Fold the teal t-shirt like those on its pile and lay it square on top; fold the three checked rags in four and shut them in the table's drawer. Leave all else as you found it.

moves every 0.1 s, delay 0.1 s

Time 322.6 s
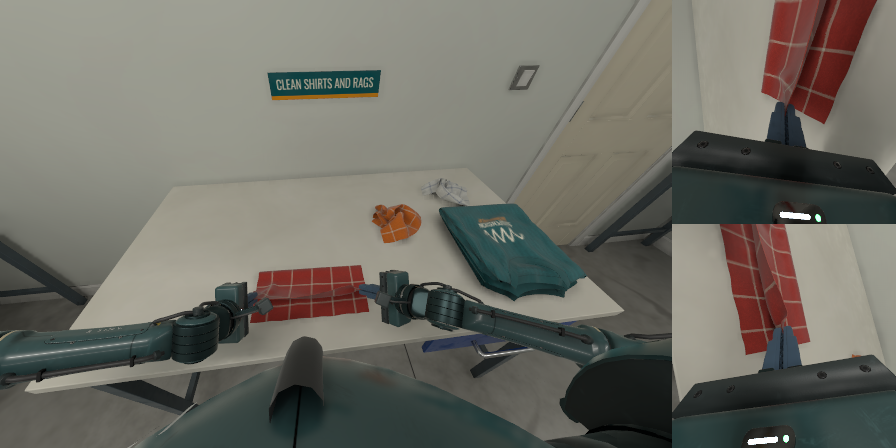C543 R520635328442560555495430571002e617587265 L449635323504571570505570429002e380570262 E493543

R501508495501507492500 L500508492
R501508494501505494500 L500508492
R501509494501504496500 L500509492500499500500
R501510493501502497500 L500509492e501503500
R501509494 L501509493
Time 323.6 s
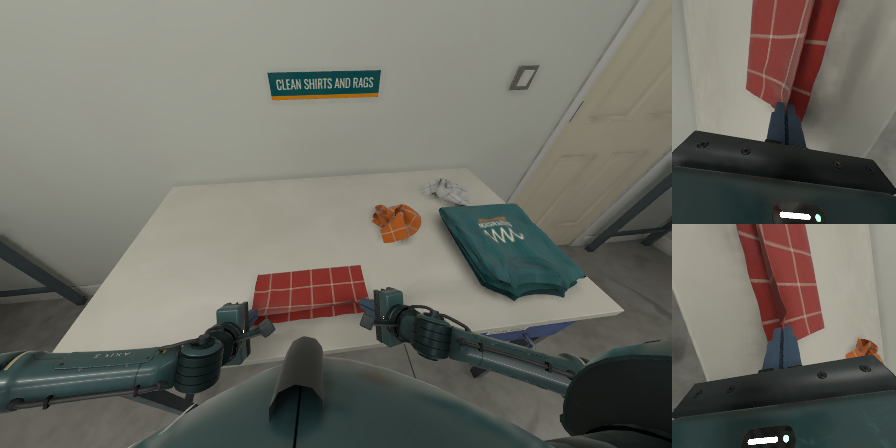C543 R521643322457565562493429570002e612595260 L449643317502571571507571429002e381574260 E493543

hold
R501500500500500500510 L500500500500500500510
hold
R500500499500500500513 L500499499500500500518
R500499498 L500499498
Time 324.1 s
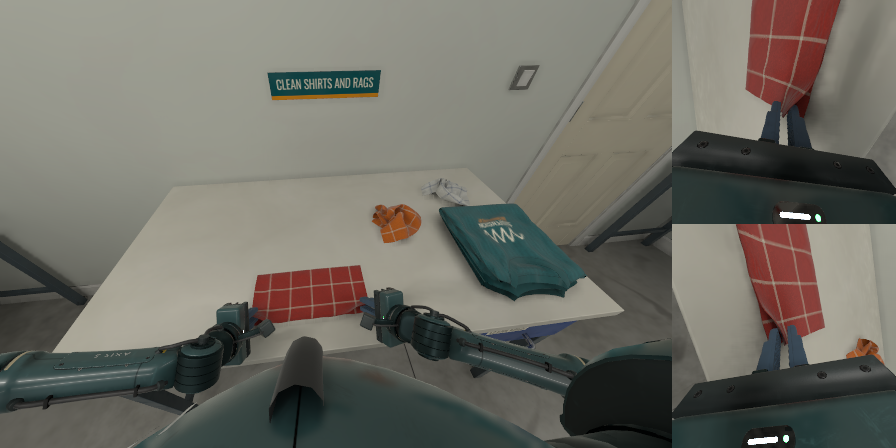C543 R521643322457566562493429570016e613595259 L449643317502571571507570429016e381574260 E493543

R500499496 L501499496
R501498494 L501499494
R501497491 L501498491
R501495487497500500500 L501496487497500499500
R502493484493500500508 L502493484494500499508
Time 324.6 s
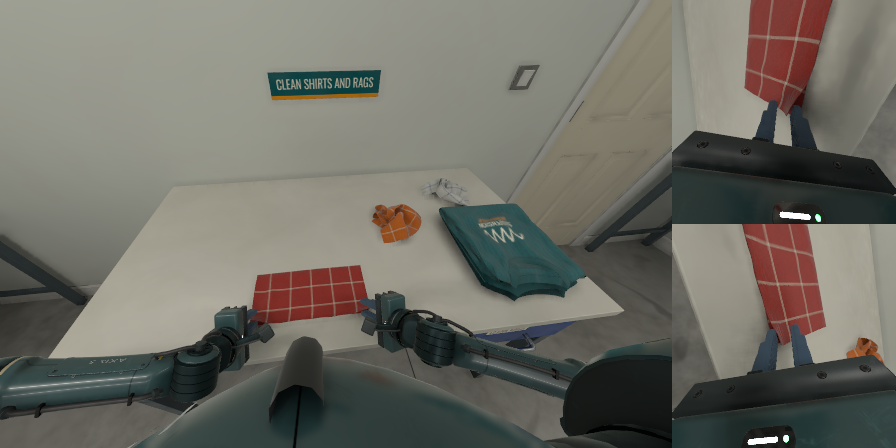C543 R521642319457566562493429571020e613594258 L449642313502571570507570429020e381574259 E493543

R502488484489500499500 L502487484490500499500
R502482484486500498511 L502482484486500499512
R501477487483500498500 L501477487483500498500
R501477491483499498500 L501476491482501498500
R500485496489499498500 L501485496488501499500
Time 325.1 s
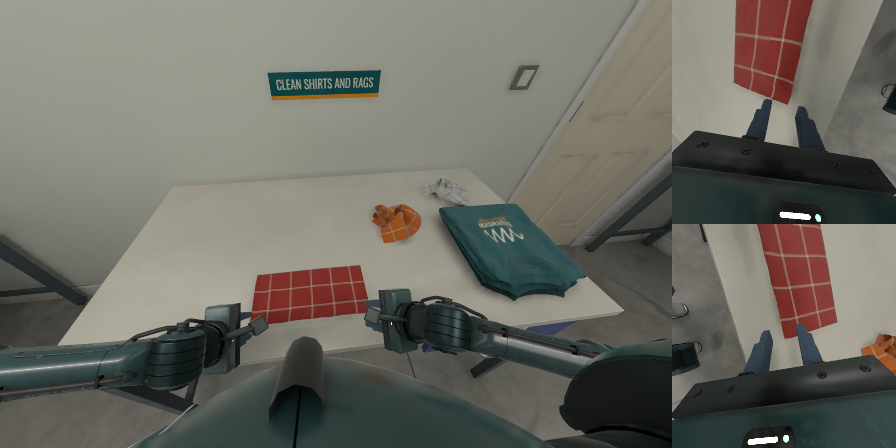C543 R522633311459579545493448585034e616589263 L450633305505585552509552415034e378568259 E493543

R500494499 L501494499
R499499500499500500500
L500500500
hold
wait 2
R495499501498503500500 L497499499500499500500
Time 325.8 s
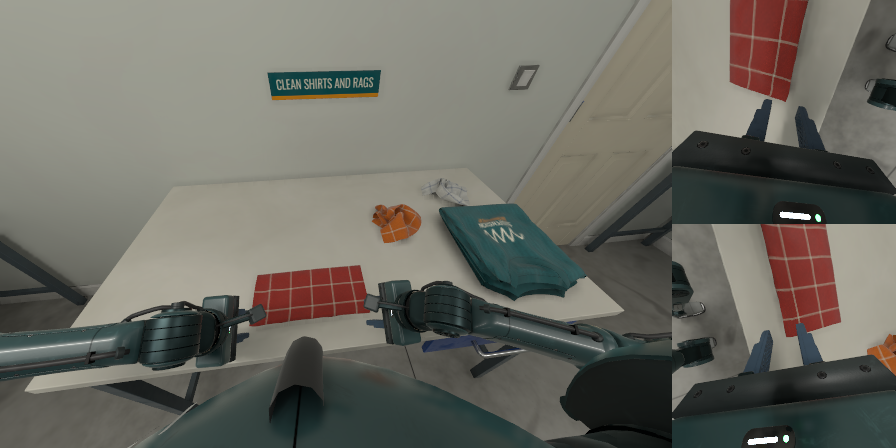C543 R522630311460583539491454589034e616588267 L450631305505589546508545411034e377564260 E493543

R488497503496506500500 L495498499499497500500
R482496506494509500500 L491496498499496499500
R477496507493511500500 L489495498499496499500
R473495507492513500500 L487495498498495500500
R472495507491514500500 L486494498498494500500
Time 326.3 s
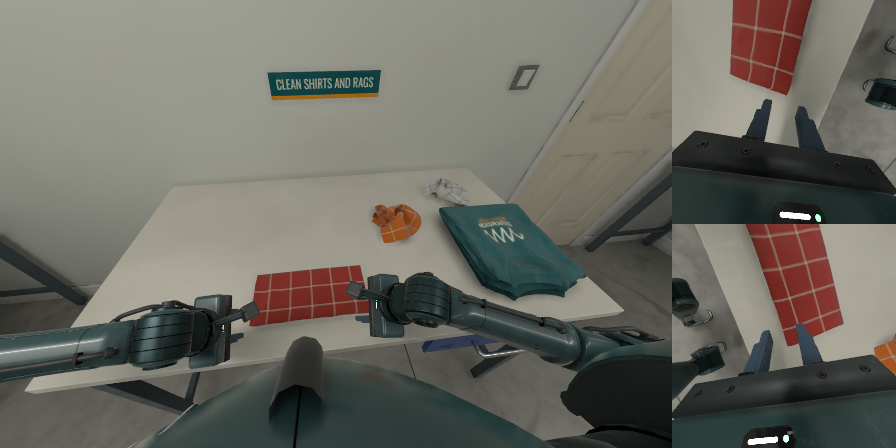C543 R516629312463585537501460592034e606595273 L448629304504589545512544411034e375562257 E493543

R472496507490514500500 L485494498498494499500
R472497507490514500500 L485494498498495499500
R472497507491514500500 L485494498498495500500
R473498507491515500500 L485494498499494500500
R473499507491515500500 L484494499499494499500
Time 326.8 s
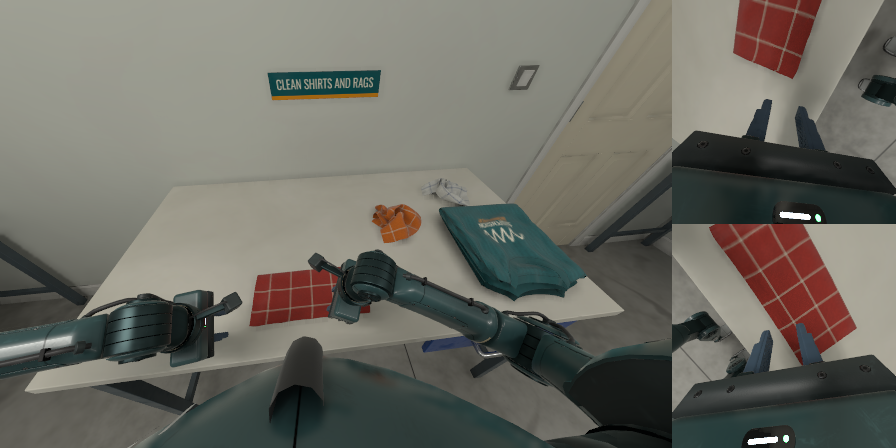C543 R500627317472591530527478594034e583603282 L439626303500591542522541411034e372558252 E493543

R475499506491513500500 L485494499498495499500
R484499503495508500500e485492516 L491496500
Re507481523 L497498500e499495500
Re516474525
Re515472525
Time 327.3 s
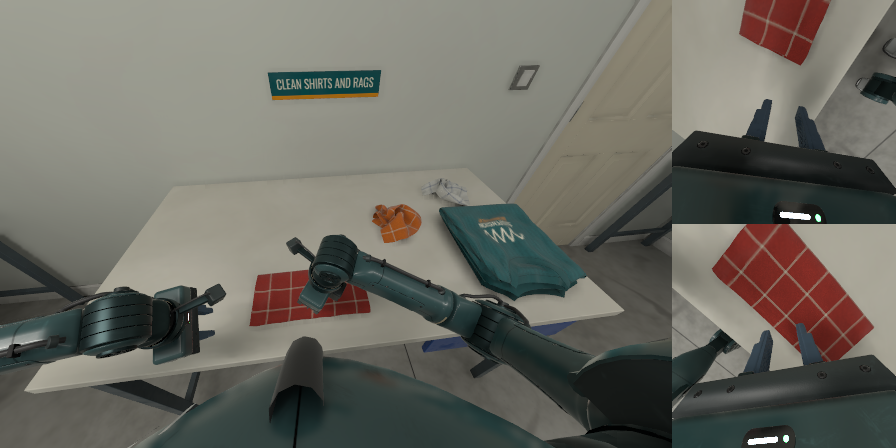C543 R490627319478594524545488589034e571601290 L434623302498592540529539412034e370554247 E493543

Re512471524
Re510470523
Re508468522
R500500499499500500500e506468520
Re504466519
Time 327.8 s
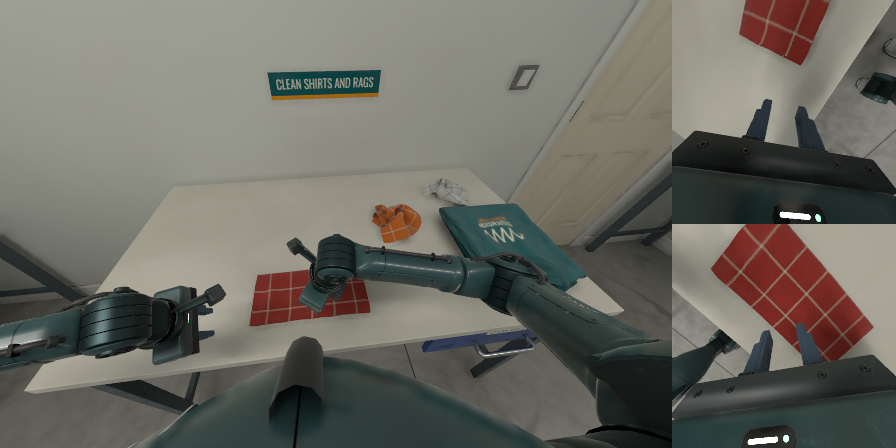C543 R490627319477594524545488589034e577585303 L434623302498592540529539412034e370554247 E493543

R498500500498501500500e499469517 L498500500500499500500
R489500503495506500500e487483512 L493498500499497500500
R479500505492512500500e475497507 L487495500498495500500
R475500506491514500500 L483493500498494499500
R475500505492515500500 L483493500499495498500
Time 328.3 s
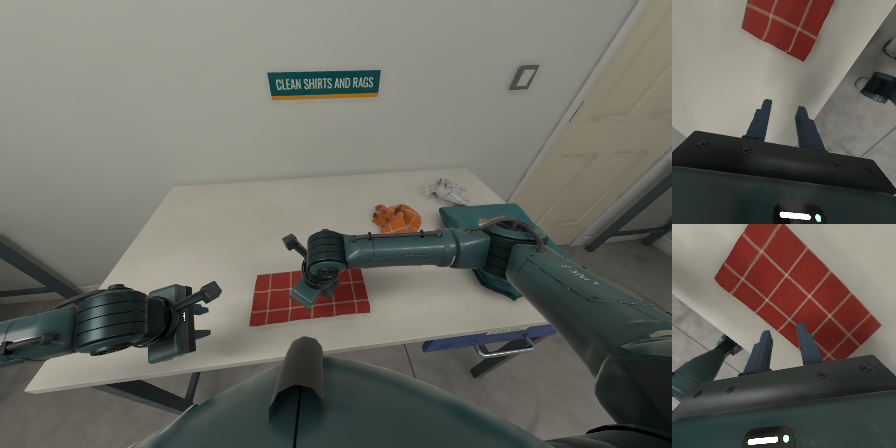C543 R487627320479595521550492586034e572574310 L432623302497592539531538413034e369553245 E493543

R476501505493515499500 L484493501499495497500
R477502505494516498500 L485493502499495496500
R477503506495516498500 L485493502499496495500
R478505506496516497500 L484493501500496494500
R479506506496516497500 L484493501500495494500
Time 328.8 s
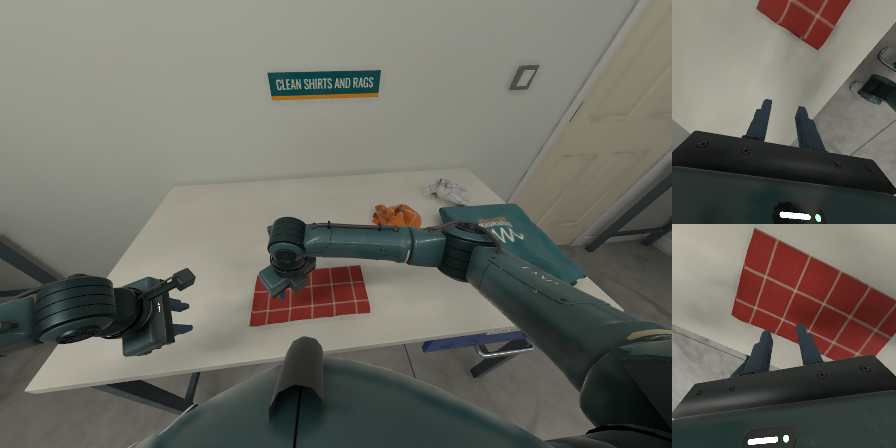C543 R473628323486598512575502566034e555576310 L422618303499593536542533416034e367548236 E493543

R478507506496517498500 L484493501499495494500
R479508506496517498500 L483493502499496494500
R480510505496516497500 L483493503500496495500
R480510504496516497500 L483493502500496495500
R480511504496516498500e471494492 L483493502499496495500
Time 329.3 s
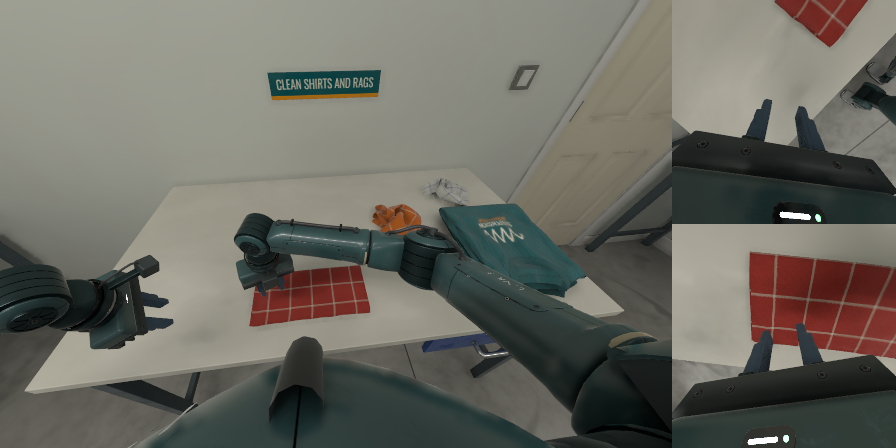C543 R462632327495600507591502541034e538577307 L413615304506593536553528420034e367545225 E493543

R481511505496515498500e471492491 L484493502499496495500
R484510505496514498500e472494490 L485494502500496495500
R487508503497511499500 L488495501500497496500
R491505502498507499500 L492496501500498497500
R496503501499504500500 L496498501
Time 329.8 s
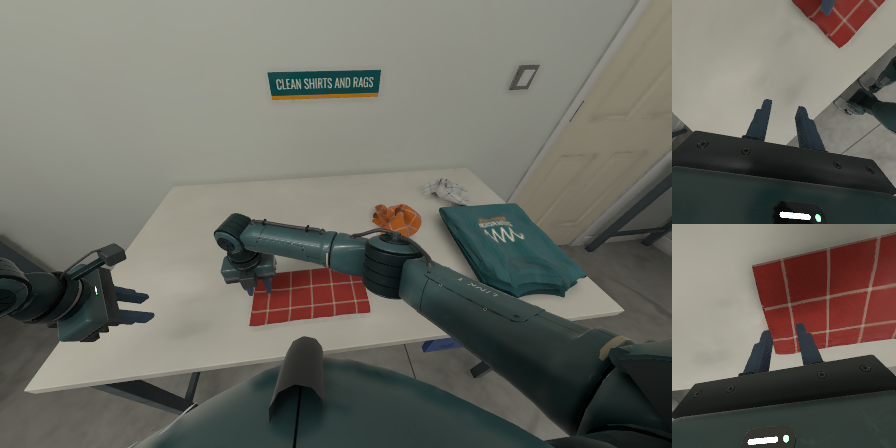C543 R453637329500600501599500515034e523574302 L405611305512593536560522423034e367543219 E493543

hold
hold
hold
R501508501
R502516502
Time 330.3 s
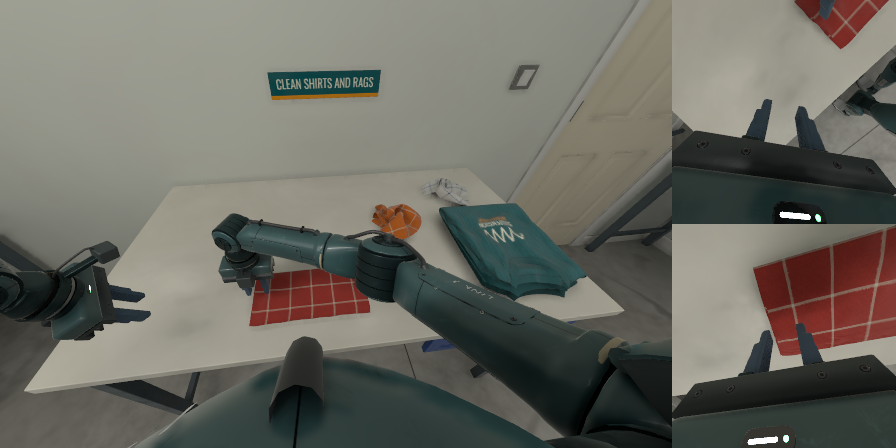C543 R452638329500600500599500512034e521574301 L404610305513592536561521424034e367543218 E493543

R503520502 L500500500
R502518502
R501511501
hold
hold
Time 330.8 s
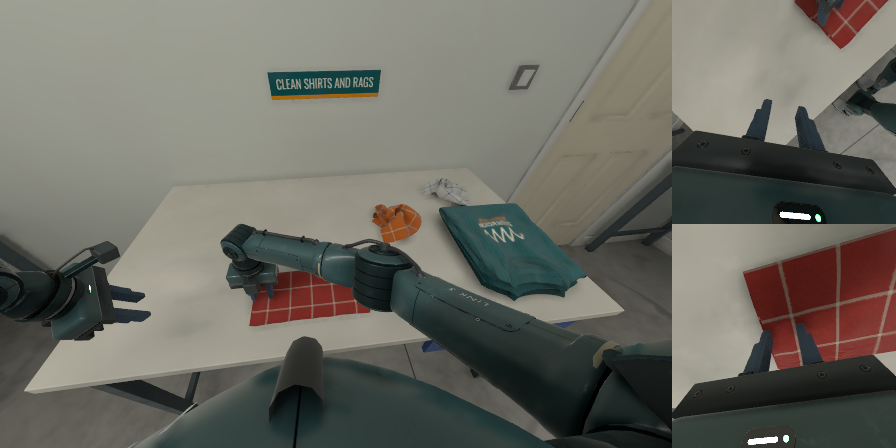C543 R453646330500600500599500512034e520577299 L404610305513592536561521424034e367543218 E493543

hold
R500501500
R500502500
R500503500
R500504500
R500504500
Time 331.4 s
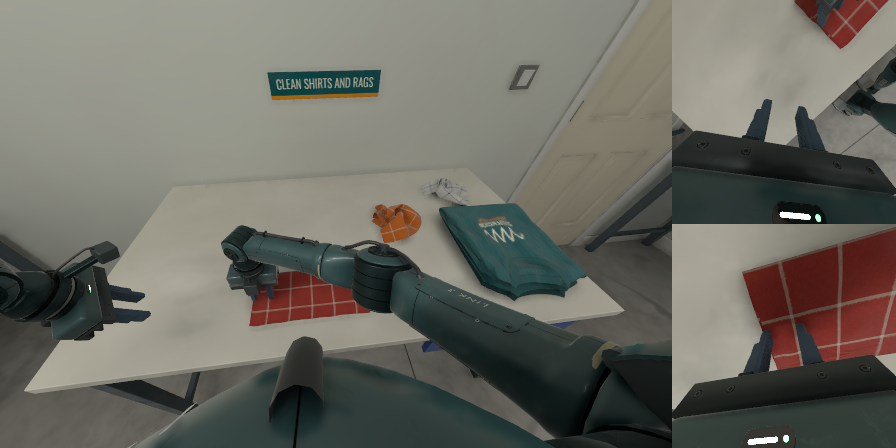C543 R453647330500600500599500512034e519577299 L404610305513592536561521424034e367543218 E493543

R500503500
R500503500
R501503500500500500495
R502503500
R503503501500500499493
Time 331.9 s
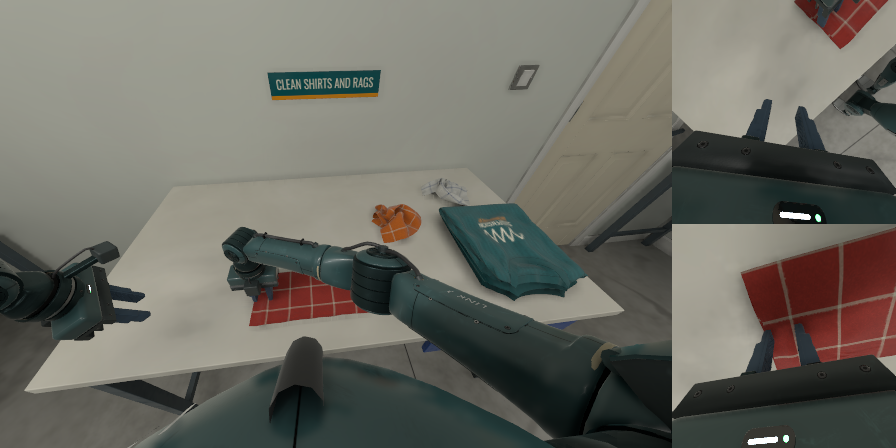C543 R453648330500600500599500512029e519577298 L404610305513592536561521424034e367543218 E493543

R504503501
R505504501500500500494
R506503501
R506503500500501499493
R505504500
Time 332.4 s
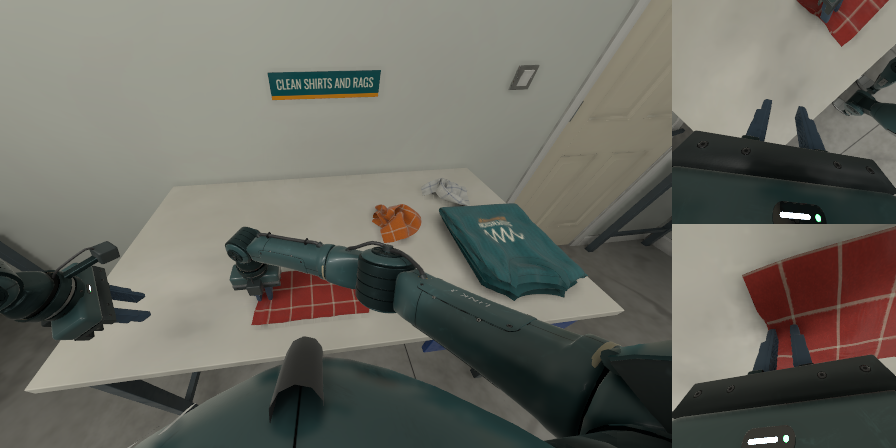C543 R454648330499600500599501512014e521578299 L404610305513592536561521424034e367543218 E493543

R505504500500500499494
R506503501499500500494
R506504501
R505504500500500499495
hold
